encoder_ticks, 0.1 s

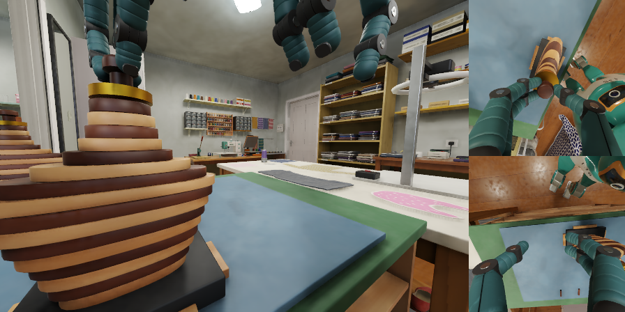R joints 130 63 -68 121 124 -95 -26, 332 -90 1106, 0 1 -100, -45 89 1, 58, tips 0 -38 145, 12 37 146, -12 37 147. L joints 118 60 -54 119 -61 105 -40, 345 102 1104, 0 1 -100, -68 -73 0, 17, tips 0 17 145, 12 -16 146, -12 -18 146. Torso joints 431. Base. Head 0 5. Camera 194 0 1031, 100 0 -9, 0 -100 0
3529,2765,1273,3427,3454,965,1756,58,0,-38,145,12,37,146,-12,37,147,3394,2726,1429,3407,1356,3248,1596,17,0,17,145,12,-16,146,-12,-18,146,431,0,0,2048,2048,2105

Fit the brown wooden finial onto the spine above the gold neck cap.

3526,2765,1272,3428,3453,967,1754,58,0,-37,145,12,36,147,-12,37,147,3382,2722,1438,3410,1352,3253,1270,3,0,5,141,12,-6,142,-12,-7,143,432,0,0,2048,2048,2107
